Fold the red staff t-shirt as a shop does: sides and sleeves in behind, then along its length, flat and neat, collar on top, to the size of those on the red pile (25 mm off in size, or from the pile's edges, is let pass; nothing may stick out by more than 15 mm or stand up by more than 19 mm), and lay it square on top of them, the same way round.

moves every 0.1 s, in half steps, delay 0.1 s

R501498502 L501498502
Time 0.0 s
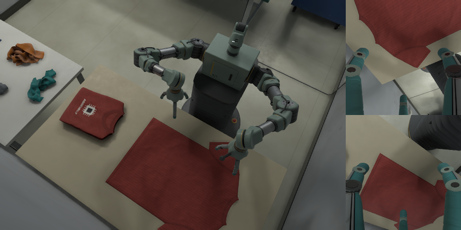C564 R509811422500600500587500450142t500418647i571541647m429541647e466773472 L579797341500600500413500550142t500582647i571459647m429459647e635753382

R497494503500504500500
R491490504500512500500
R482484506500522500500
R476480506500528500500
R472478506500532500500
R470476505500534500500
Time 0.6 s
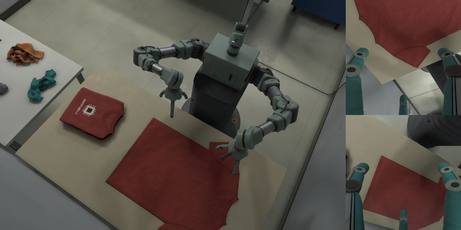C564 R507809422500600500581500441142t500418647i571541647m429541647e465772474 L579797341500600500413500550142t500582647i571459647m429459647e635753382

R469474507500538500500
R467472508500540500500
R465470508500542500500
R463468508500542502500
R461468507500544502500
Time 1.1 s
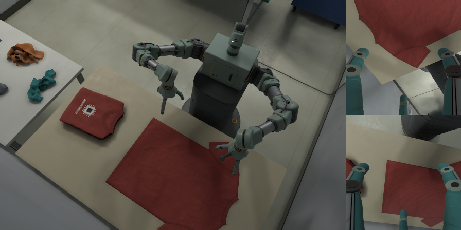C564 R499803423501600500561500421142t500418647i571541647m429541647e464769479 L579797341500600500413500550142t500582647i571459647m429459647e635753382

R461468507500546502500
R461468507500548500500
R461468509500546500500
R461468509500546500500
R461468509500546500500
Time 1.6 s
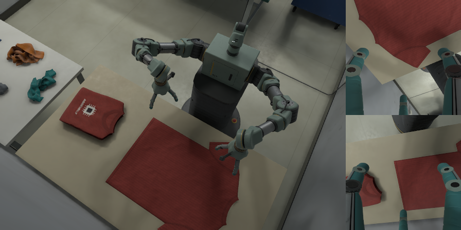C564 R490797424500600500529500404142t500418647i571541647m429541647e464766483 L579797341500600500413500550142t500582647i571459647m429459647e635753382

R463468508500544500500
R465470508500542502500e507476514
R466472506500540502500e507476512
R468472507500540502500
R470474505500538500500
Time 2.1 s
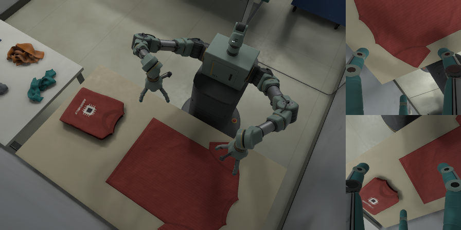C564 R482790426500600500496500400142t500418647i571541647m429541647e465761487 L579797341500600500413500550142t500582647i571459647m429459647e635753382

R474476506500534500500
R476480506500530500500
R478480505500526502500
R485484504500520502500
hold
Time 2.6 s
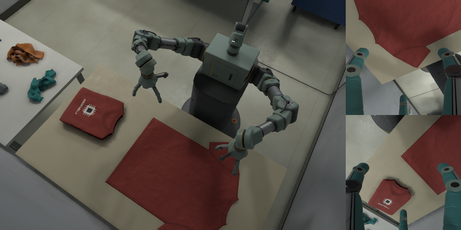C564 R475785426500600500469500405142t500418647i571541647m429541647e466757489 L579797341500600500413500550142t500582647i571459647m429459647e635753382

hold
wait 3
R503496503
hold
R505496503
hold
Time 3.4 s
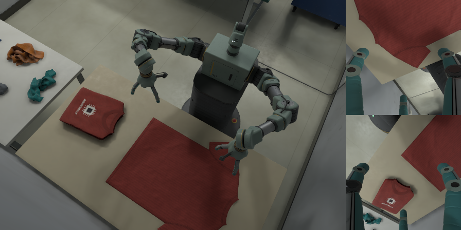C564 R474784427500600500466500406142t500418647i571541647m429541647e466757489 L579797341500600500413500550142t500582647i571459647m429459647e635753382

hold
hold
R502518500500494500500t500505500i496498500m504498500 L507514514500490500500t500495500i496503500m504503500
R503538497500488500500 L510532525500478500500
R504556493500482500500i496498500m504498500 L515546532500470500500t500495500i496502500m504502500
R504558491500482500500t500507500i494496500m506496500 L515548532500468500500t500493500i493503500m507503500
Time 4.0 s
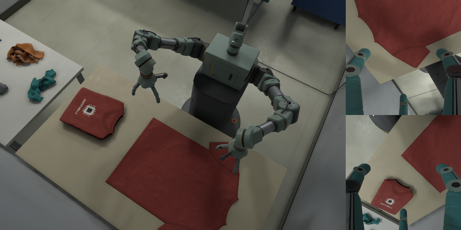C564 R474787426500600500469500405140t500422647i567539647m433539647e465759489 L579800343500600500411500545139t500578647i568461647m432461647e638754381

R504558491498482500500t500508500i497498500m503498500 L515546532500468500500t500492500i496502500m504502500
R504558493500482498500i494496500m506496500 L514546534500468500500i494504500m506504500
R504558493500482498500t500504500i499500500m501500500 L514546534500468502500t500493500i497502500m503502500
R504558493500482500500t500502501i491495501m509495501 L516546535500468502500t500493500i494504500m506504500
R504558493498482500500t500498500i498499500m502499500 L515546532500468500500t500493500i496502500m504502500
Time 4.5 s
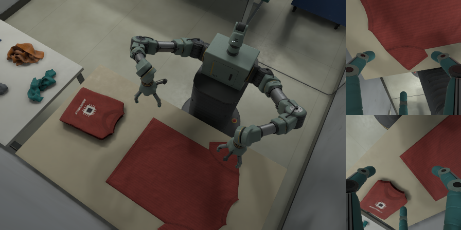C564 R475801424500600500482500402123t500431647i561535647m439535647e461769488 L582811350500600500402500522121t500568647i560465647m440466647e647761378

R504558493500484500500t500506499i492495499m508495499 L515546532500468500500t500494500i494504500m506504500
R504556493500484500500t500509499i492496499m508496499 L515546532500468500500t500494500i492504500m508504500
R504556491500482500500t500510499i492495499m508495499 L514546534500468500500t500494500
R504556491498482500500t500508500i496498500m504498500 L514546534502468500500t500494500i496502500m504502500
R504558491500482500500t500506500i496497500m504497500 L514546534502468500500t500495500i494504500m506504500
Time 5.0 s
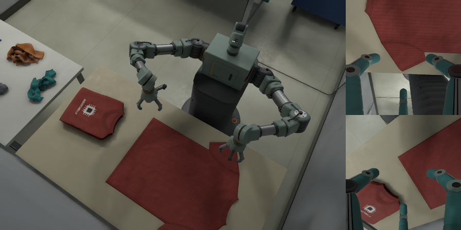C564 R476814422500600500496500400102t500440646i550529647m450529647e458778486 L585822357500600499400500497100t500558647i551471647m449471647e653768376

R502558492500482500500t500506500i496497500m504497500 L515546532500468500500t500495500i496502500m504502500
R502554492500484500500t500507500i496497500m504497500 L515544532500470500500t500495500i496502500m504502500
R503536497500488500500t500506500i496498500m504498500 L509530523500480500500t500501500i496502500m504502500
Rt500501500i496498500m504498500 Lt500501500
R501502502t500501500 Lt500498500
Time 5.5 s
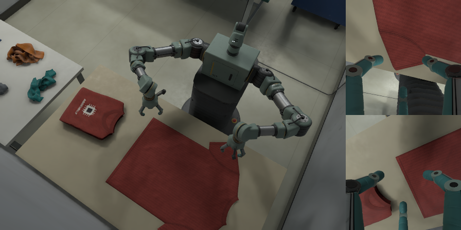C564 R476827420500600500509500400086t500450646i545526647m455526647e457785485 L588832364500600500403500475087t500551647i545474647m455474647e658774375

Rt500506499i492495499m508495499 Lt500489499i490506499m510506499
Rt500501500i499500500m501500500 Lt500498500i497502500m503502500
Lt500501500i501500500m499500500
Rt500498501 Li504498500m496498500
L501496502t500501500
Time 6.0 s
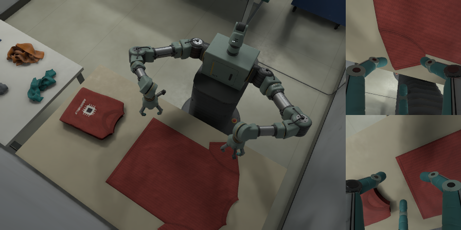C564 R476827420500600500509500400078t500452646i540523646m459523646e457786485 L588832364500600500403500474076t500548647i540477647m460477647e658775375

L503496503
hold
hold
hold
R505514505498486500500t500503500i497498500m503498500 L507512514500502500500t500496500i497502500m503502500
R508532508498472500500t500505499i493496499m507496499 L512528526500506500500t500495499i493504499m507504499
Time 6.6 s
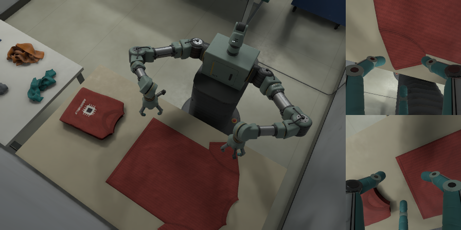C564 R476827420500600500509500400081t500452647i542524647m458524647e457786485 L588832364500600500403500474081t500549647i542476647m458476647e658775375

R512546511500460500500t500503500i497498500m503498500 L516540535500508500500t500497500i497501500m503501500
R512548509500458500500t500505499i495497499m505497499 L516542535500510502500t500496500i496502500m504502500
R512548509500456500500t500514498i485491497m515491497 L517542533500508502500t500487498i486508497m514508497
R512548509500456500500t500505500i496498500m504498500 L517542533500510500500t500495500i496503500m504503500
R512544509500458500500t500503501i499499501m501499501 L515540532500508500500t500496501i497502501m503502501
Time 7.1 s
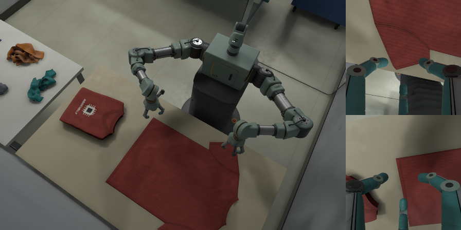C564 R478838421500600500539500408055t500463645i530517645m470517645e455792487 L592841371499600500402499480057t500537646i531482645m469482645e663780375

R512544509500458500500t500503500i497498500m503498500 L515538530500510500500t500496500i496502500m504502500
R510542509498458500500t500502500i499499501m501499501 L515538530500508500500t500498501i498501501m502501501
R510544511500458500500t500505499i494497499m506497499 L516538529500510500500t500494499i493504499m507504499
R510542511500458500500t500512497i485492495m515492495 L514538528500508500500t500487497i484509495m516509495
R510542509500458500500t500503501i498499501m502499501 L512536526500508500500t500498500i499501500m501501500
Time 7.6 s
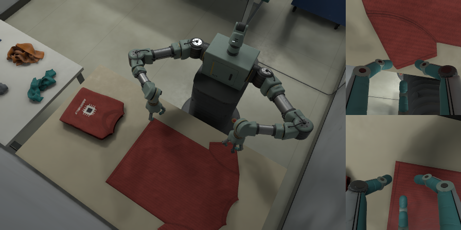C564 R480847423501600500564500423050t500466646i528516646m472516646e455796488 L594849377500600500401500486050t500534647i528484646m472484646e665784375

R509540506498458500500t500502500i497498500m503498500 L512536526500508500500t500495499i495503499m505503499
R507538506498458500500t500496502i506503503m494503503 L511534523500510500500t500504502i507496503m493496503
R506536508500458502500 L511532523500510500500
R506536508500458502500t500499501 L509532521500510500500
R507534506500458502500 L510532519500508500500
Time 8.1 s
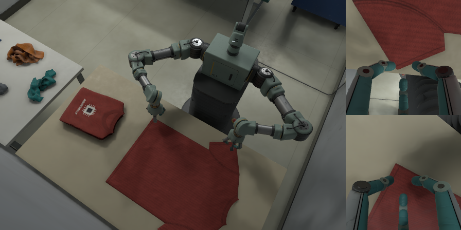C564 R482856424501600500585499448042t500470646i525514646m475514646e454800489 L597858382500600500400500493041t500529646i524486646m476486646e666789374

R507534506500458500500 L508530516500508500500
R507532506500458500500 L509528514500508500500
R505530505500458500500 L507526514500510500500
R503528505500458500500 L506524510500510500500
R501526502498462500500 L502522507500508500500
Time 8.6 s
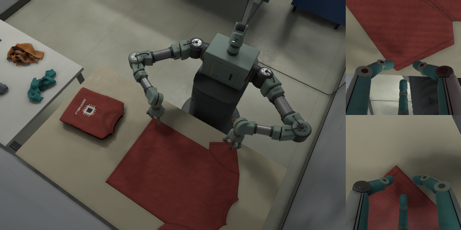C564 R483864425500600500598500478044t500470647i526515647m474515647e454803490 L598865385500600500400500500044t500530647i526485647m474485647e667793374

R501522502500474500500 L501520502
R501518502 L500516502
R502510500 L501510502
hold
hold
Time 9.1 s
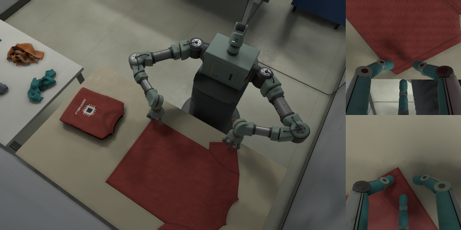C564 R483870425500600500600500496044t500470647i526515647m474515647e454805489 L599870386500600500400500503044t500530647i526485647m474485647e666796374

hold
R501498502
R501502502 L500500500
R501506502 L500506500
R500510502 L500510500
R500510502 L501510502
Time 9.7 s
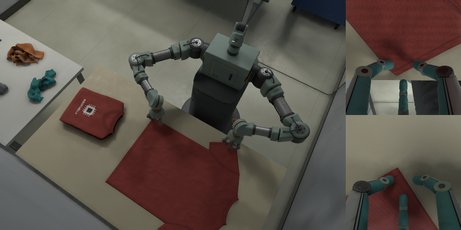C564 R483871425500600500600500496044t500470647i526515647m474515647e454805489 L599871386500600500400500503044t500530647i526485647m474485647e666796374

R500508502 L501508502
R501506502 L501506502
R502504500 L501504502
R502504500 L500504502
R502504500 L500504502
